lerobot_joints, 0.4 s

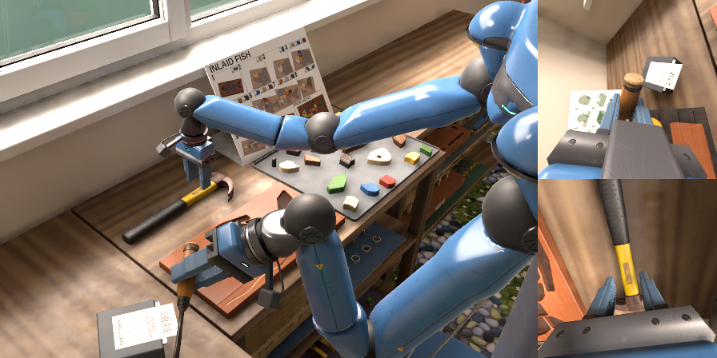R joints -3 58 47 -1 -105 121, 721 -189 58, -1 -2 -100, 88 -47 0, 42. L joints 12 25 140 0 -108 -75, 560 318 258, 82 18 -55, -46 -36 -81, 26. Torso joints 452. Base. Camera 318 860 876, 16 -79 -59, -98 -21 1
{"right_j1.pos": -2.8, "right_j2.pos": 58.1, "right_j3.pos": 46.6, "right_j4.pos": -1.3, "right_j5.pos": -105.3, "right_j6.pos": 120.6, "right_grip.pos": 44, "left_j1.pos": 11.9, "left_j2.pos": 24.9, "left_j3.pos": 140.1, "left_j4.pos": -0.3, "left_j5.pos": -108.2, "left_j6.pos": -75.1, "left_grip.pos": 28, "t1.pos": 452.5, "forward.pos": 0.0, "left.pos": 0.0, "turn_left.pos": 0.0}

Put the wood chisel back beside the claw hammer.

{"right_j1.pos": -2.8, "right_j2.pos": 58.2, "right_j3.pos": 46.1, "right_j4.pos": -1.3, "right_j5.pos": -105.0, "right_j6.pos": 120.5, "right_grip.pos": 44, "left_j1.pos": 11.8, "left_j2.pos": 24.5, "left_j3.pos": 140.3, "left_j4.pos": -0.4, "left_j5.pos": -107.9, "left_j6.pos": -75.2, "left_grip.pos": 0, "t1.pos": 458.6, "forward.pos": 0.1, "left.pos": 0.0, "turn_left.pos": 0.0}
